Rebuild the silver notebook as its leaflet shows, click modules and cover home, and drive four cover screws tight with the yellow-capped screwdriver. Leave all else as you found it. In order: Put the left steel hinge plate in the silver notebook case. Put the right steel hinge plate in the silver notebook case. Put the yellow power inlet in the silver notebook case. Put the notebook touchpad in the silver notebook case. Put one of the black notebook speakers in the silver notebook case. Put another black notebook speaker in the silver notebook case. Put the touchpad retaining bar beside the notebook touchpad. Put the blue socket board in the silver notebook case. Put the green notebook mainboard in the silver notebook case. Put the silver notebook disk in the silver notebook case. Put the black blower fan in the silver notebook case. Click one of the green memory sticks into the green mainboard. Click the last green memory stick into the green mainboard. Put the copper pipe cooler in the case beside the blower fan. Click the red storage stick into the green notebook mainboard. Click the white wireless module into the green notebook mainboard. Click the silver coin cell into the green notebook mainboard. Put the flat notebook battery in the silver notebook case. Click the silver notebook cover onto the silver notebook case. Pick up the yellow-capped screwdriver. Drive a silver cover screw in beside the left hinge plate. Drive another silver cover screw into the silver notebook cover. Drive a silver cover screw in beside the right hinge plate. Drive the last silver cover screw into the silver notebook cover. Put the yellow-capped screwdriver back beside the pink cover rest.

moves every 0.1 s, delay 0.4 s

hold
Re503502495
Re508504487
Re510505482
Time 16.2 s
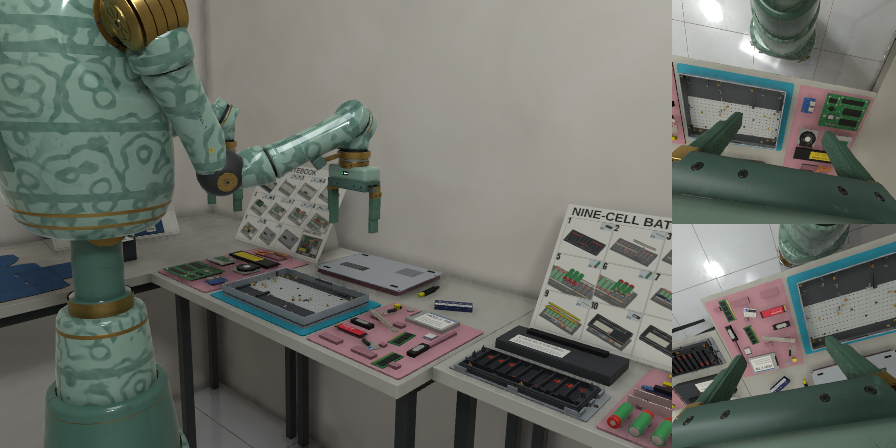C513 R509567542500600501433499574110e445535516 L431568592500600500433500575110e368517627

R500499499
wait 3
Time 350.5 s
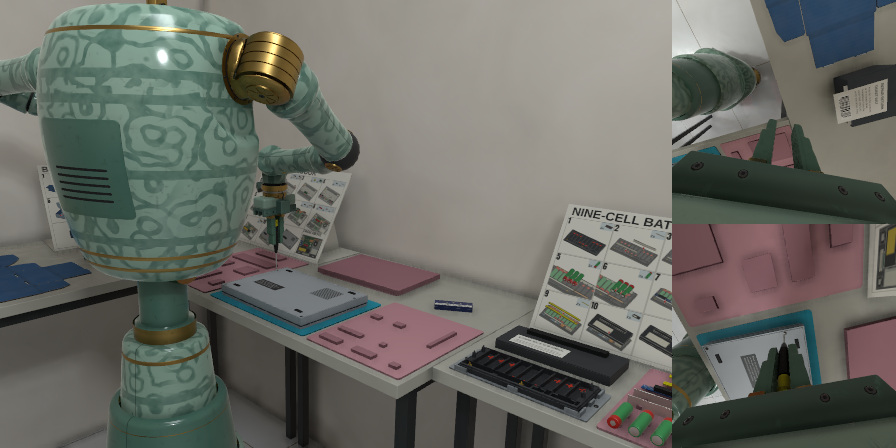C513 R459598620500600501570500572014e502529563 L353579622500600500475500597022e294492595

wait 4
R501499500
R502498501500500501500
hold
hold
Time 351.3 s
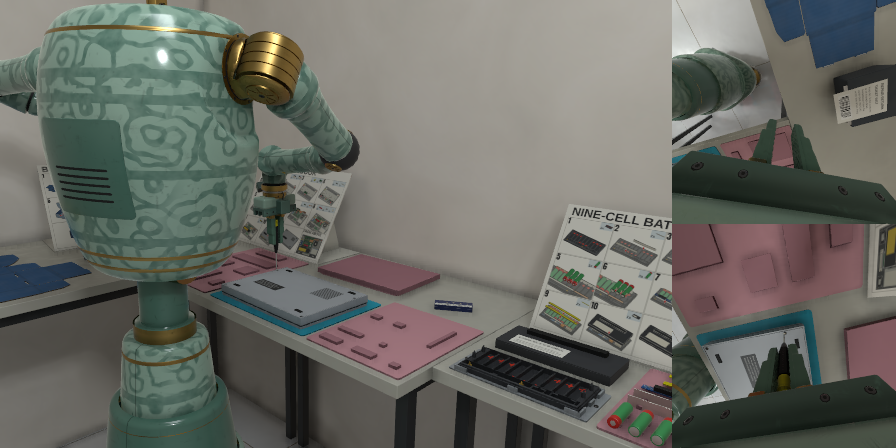C513 R459598620500600501570500572014e502529563 L353579622500600500475500597022e294492595

R500500500
R500501500499500499500
hold
hold
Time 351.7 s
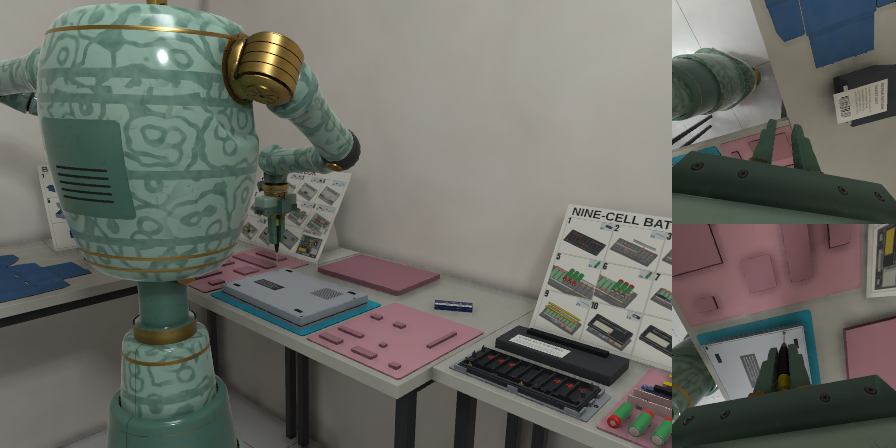C513 R459597621499600500570500572014e502528563 L353579622500600500475500597022e294492595

hold
hold
R500500499501500500500
hold
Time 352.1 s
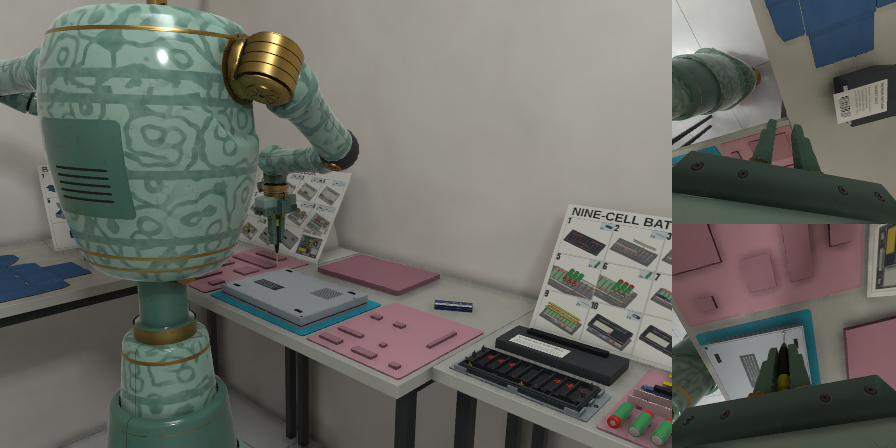C513 R459598621500600500570500572014e501528564 L353579622500600500475500597022e294492595

hold
R500500500
hold
hold
R500500500500525500500e500497501
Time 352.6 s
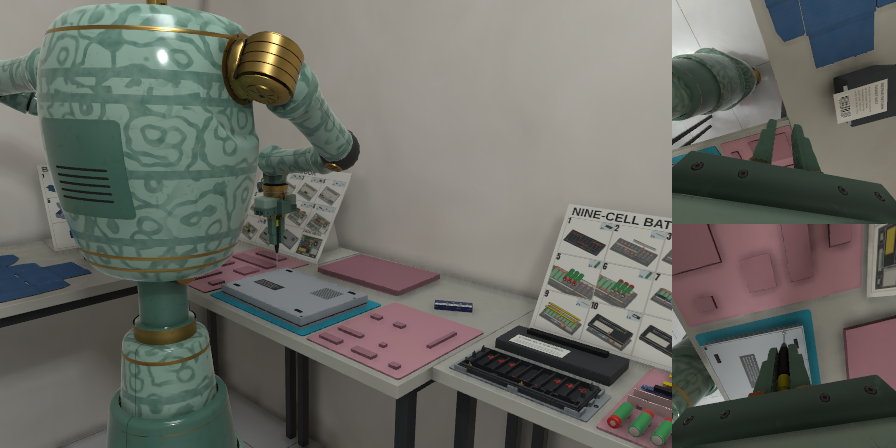C513 R459598621500600500570500572014e502529563 L353579622500600500475500597022e294492595

R500500500501549501500
R500499499501560501500
R500499499500560501500
R501500500500560500500
R500500500500561500500
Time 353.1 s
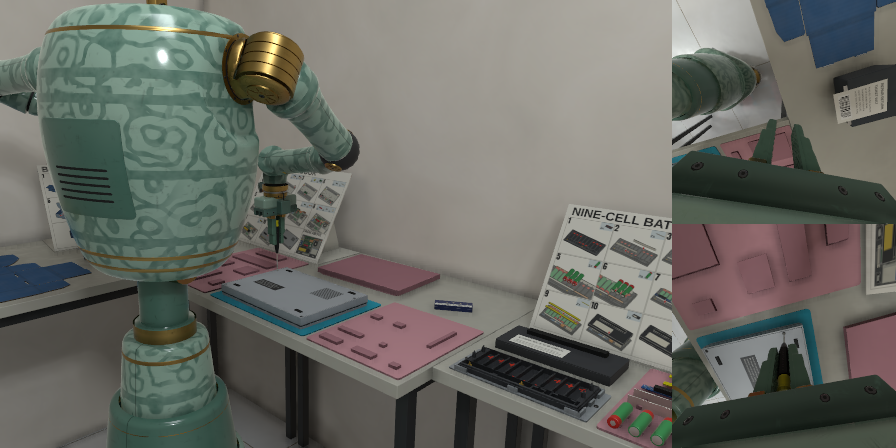C513 R459598621500600500585500553014e502528564 L353579622500600500475500597022e294492595

R500500500500561500500
R500500499500561500500
R500499499500561500500e500497502
R500499499500560500500
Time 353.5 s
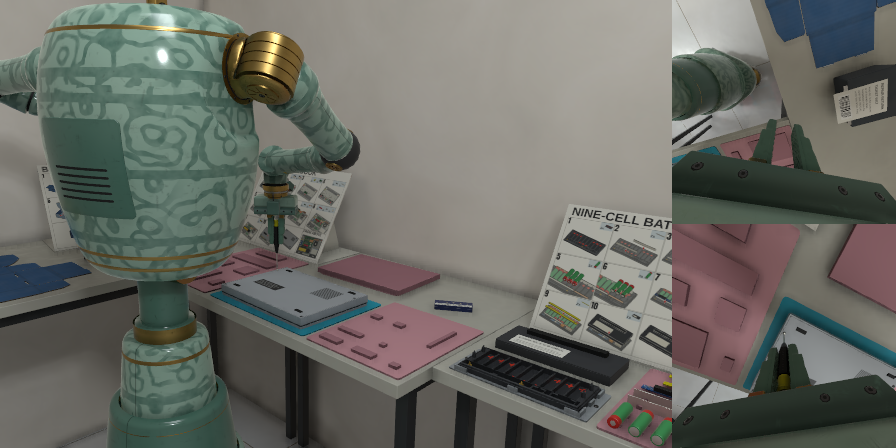C513 R459598621500600501595500469014e502528563 L353579622500600500475500597022e294492595

R500500500500560500500
R500500499500561500500
R500500499501561500500
R500500499501561500500
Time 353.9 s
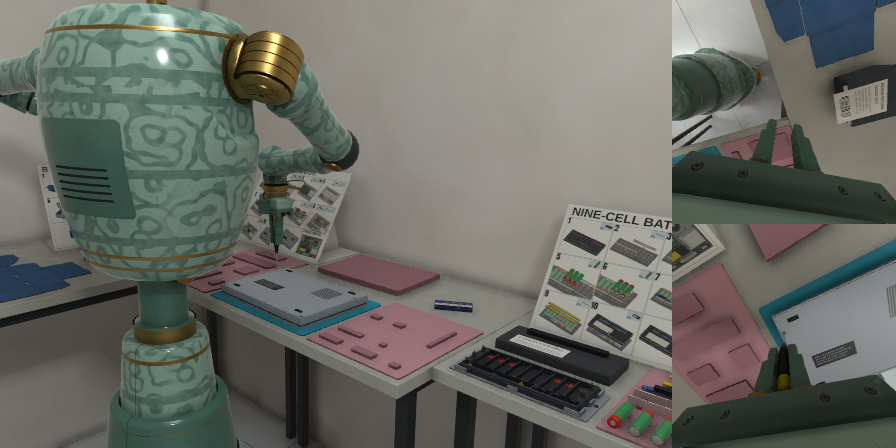C513 R459598621500600500535500406014e501528564 L353579622500600500475500597022e294492595

R500500500501561500500
R500499500501561501500
R500500500501561501500
R500500499501561501500
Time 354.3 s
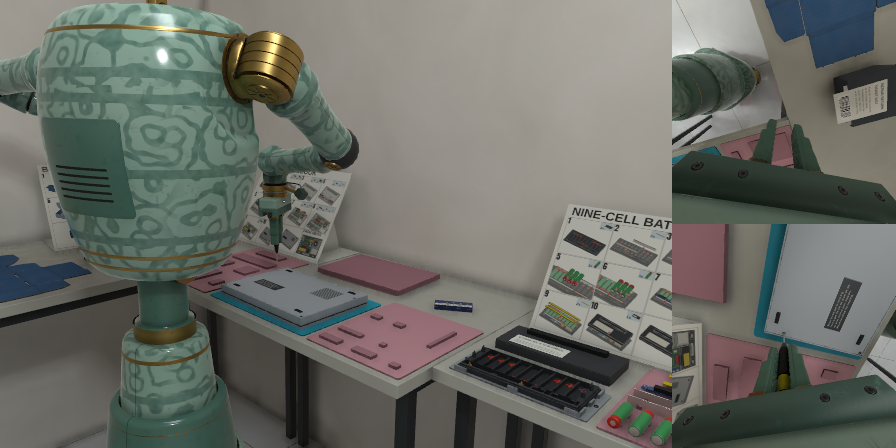C513 R459598621501600500450500413014e501528564 L353579622500600500475500597022e294492595

R500499499500560501500e501497501
R500500500500561501500
R500500501500561501500
R500500500500561500500
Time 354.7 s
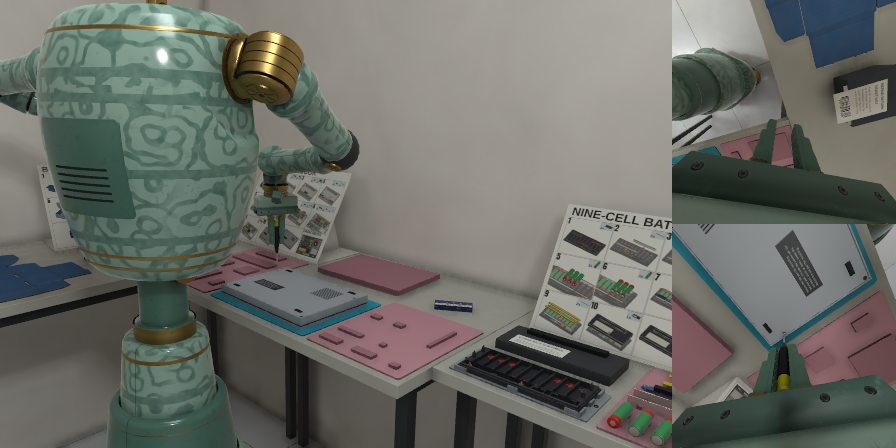C513 R459598621500600500401500485014e501529563 L353579622500600500475500597022e294492595

R500499500500561500500
R500499500500557500500
R499500500500536500500
R500500499500514500500
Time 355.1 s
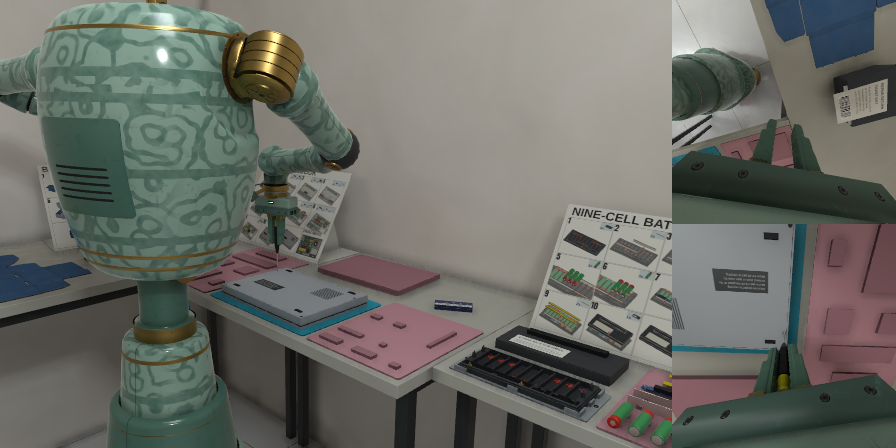C513 R459598621500600500434500575014e501528563 L353579622500600500475500597022e294492595

hold
hold
R500498500500475500500
R499497500500451500500
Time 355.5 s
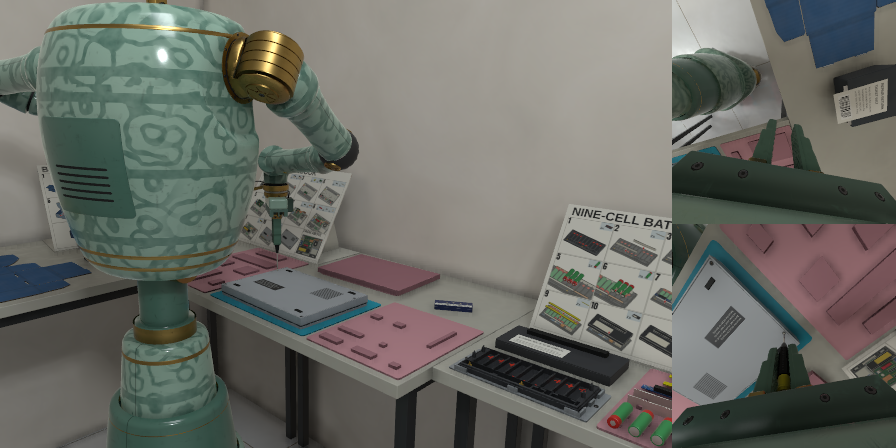C513 R459598621500600499482501598014e501528563 L353579622500600500475500597022e294492595

R499497500500440500500
R500498499500439499500
R500499499500439499500
R501499499499439499500
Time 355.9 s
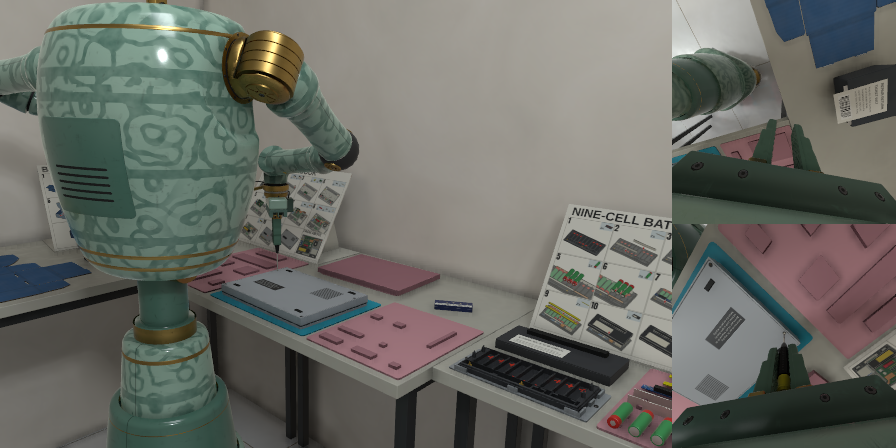C513 R459598621500600500460500592014e501528563 L353579622500600500475500597022e294492595

R500500500499440500500
R500500500500444500500
R500500499500464500500
hold
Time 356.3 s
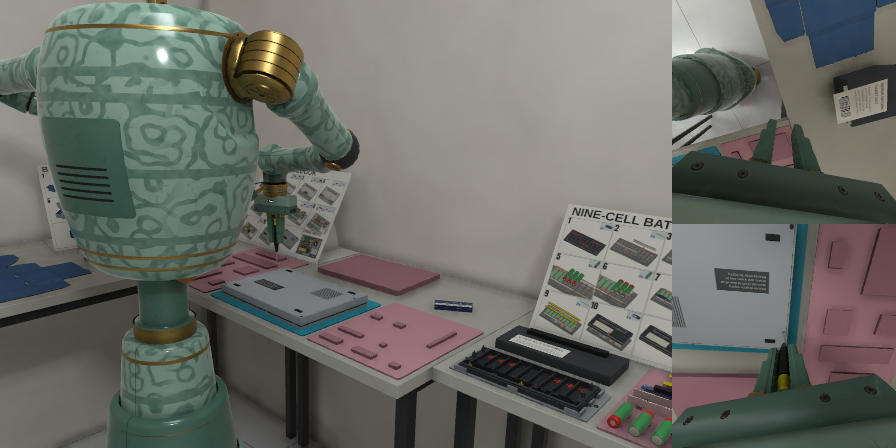C513 R459597621500600500404500527014e501528563 L353579622500600500475500597022e294492595

R500499500500498500500
hold
hold
R500500500500500500500
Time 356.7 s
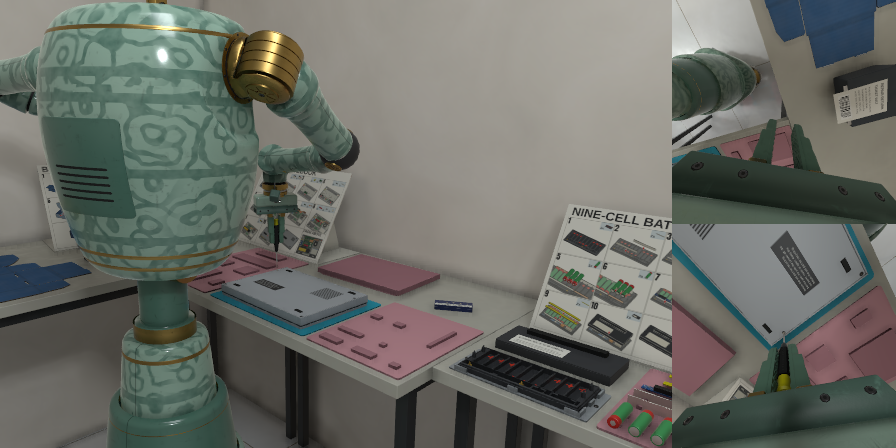C513 R459597620500600500407500464014e502528563 L353579622500600500475500597022e294492595

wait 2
R500499499
hold
R501500499500497500500
R501500500500477500500
R500500500500455500500
R500500500500443500500
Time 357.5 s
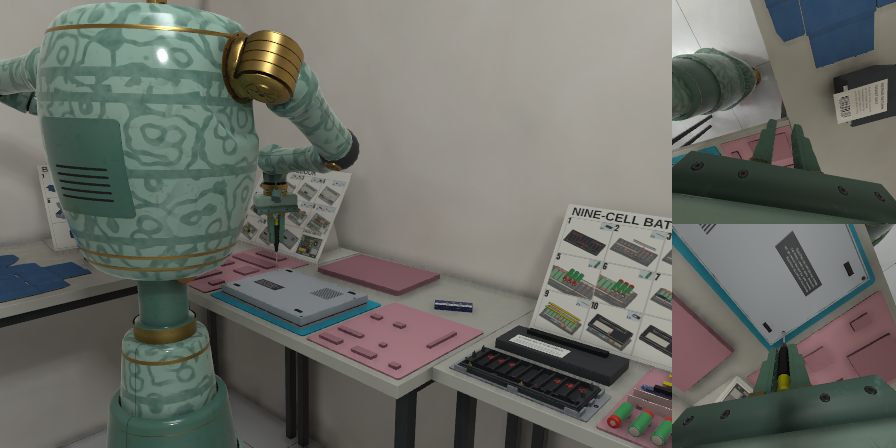C513 R459597621500600500407500463014e502528563 L353579622500600500475500597022e294492595

R500500499500440500500
R500500500499439499500
R500500500499439499500
R500500500500439500500
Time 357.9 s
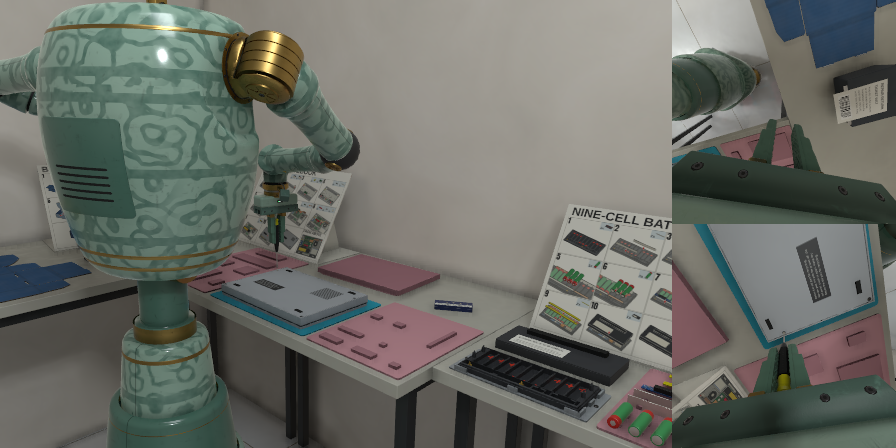C513 R459597621500600500431500427014e502528563 L353579622500600500475500597022e294492595

R500500500500440500500
R500500500500439500500
R500500500500439499500
R500500500500439499500
